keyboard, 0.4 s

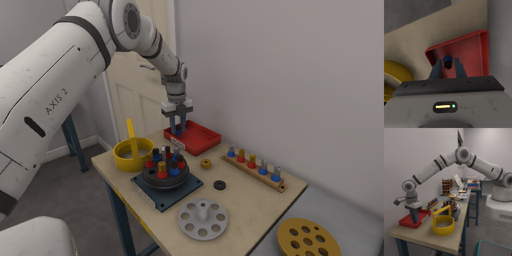R -59 403 741, 0 100 0, 87 0 49, 31. Base. Camera 1243, -1 47 88, 100 1 0

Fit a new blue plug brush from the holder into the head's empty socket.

> r37
